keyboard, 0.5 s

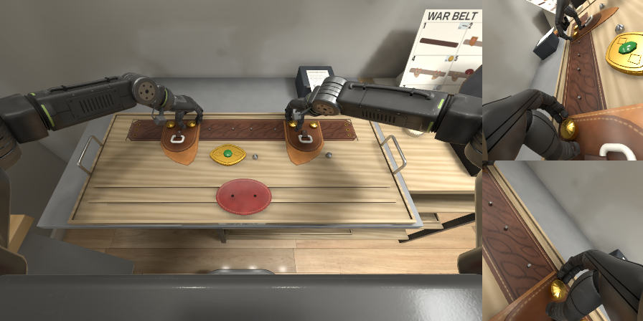R 169 518 465, 1 100 -5, -31 5 95, 38, tips 13 14 105, 20 64 105, 5 64 105, -8 34 52, -18 33 47. L -163 518 467, -2 100 4, -84 0 -55, 38, tips 13 -14 105, 20 -64 105, 6 -64 105, -9 -34 52, -18 -33 47. Base. Head 0 58. Camera 552, 0 85 53, 100 0 0

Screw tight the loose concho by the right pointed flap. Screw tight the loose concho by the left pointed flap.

R> d1 f1 q38 j1 ring 0 0 4 little 0 0 1 L> d1 r1 s1 q38 l2 ring 0 0 1 little 0 0 2
